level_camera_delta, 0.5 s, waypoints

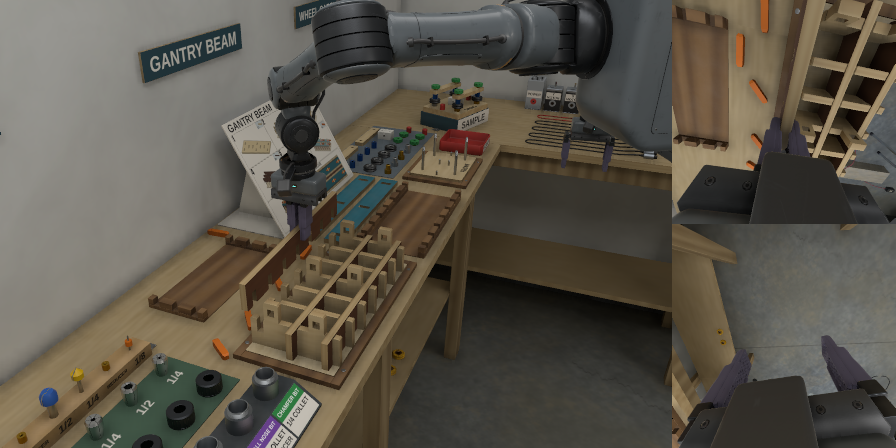R 665 621 1544, 0 100 0, 96 0 -27, 94. L -76 561 1057, -1 100 1, 92 1 -40, 11. Base. Camera 1551, 0 46 89, 100 1 0

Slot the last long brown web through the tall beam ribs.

R500499500500500500500 L518519492500500499489 B500500500
